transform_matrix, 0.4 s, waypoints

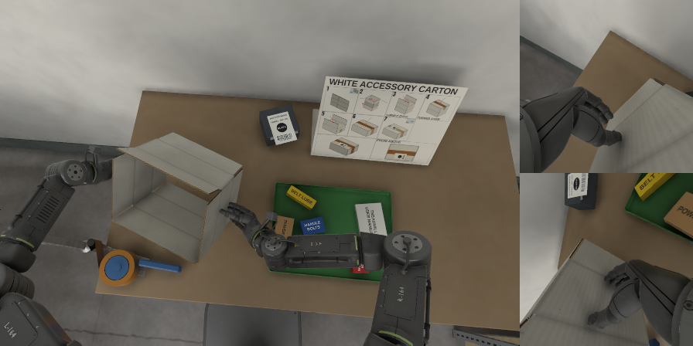R 439 55 185, 44 90 -2, 41 -22 -89, 62, tips 12 4 105, 18 78 106, 3 79 105, -11 81 102, -24 81 89. L 560 335 170, -4 -83 -56, -61 -42 67, 23, tips 14 -16 106, 18 -52 105, 3 -52 105, -11 -52 102, -23 -54 92. Base. Camera 247 -39 1066, 32 0 -95, 0 -100 0
right matrix: 0.801 0.410 0.437 0.439 -0.378 -0.220 0.899 0.055 0.465 -0.885 -0.022 0.185; gripper: 0.062; thumb: 0.012 0.004 0.105; index: 0.018 0.078 0.106; middle: 0.003 0.079 0.105; ring: -0.011 0.081 0.102; little: -0.024 0.081 0.089
left matrix: 0.788 -0.615 -0.036 0.560 -0.367 -0.422 -0.829 0.335 0.495 0.666 -0.558 0.170; gripper: 0.023; thumb: 0.014 -0.016 0.106; index: 0.018 -0.052 0.105; middle: 0.003 -0.052 0.105; ring: -0.011 -0.052 0.102; little: -0.023 -0.054 0.092
base: 0.000 0.000 0.000

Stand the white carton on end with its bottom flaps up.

right matrix: 0.815 0.122 0.566 0.409 -0.555 -0.115 0.824 0.034 0.165 -0.986 -0.026 0.190; gripper: 0.071; thumb: 0.013 -0.003 0.104; index: 0.018 0.080 0.105; middle: 0.003 0.081 0.105; little: -0.023 0.081 0.089
left matrix: 0.716 -0.677 -0.171 0.570 -0.491 -0.313 -0.813 0.297 0.497 0.666 -0.557 0.177; gripper: 0.016; thumb: 0.012 -0.025 0.105; index: 0.018 -0.052 0.106
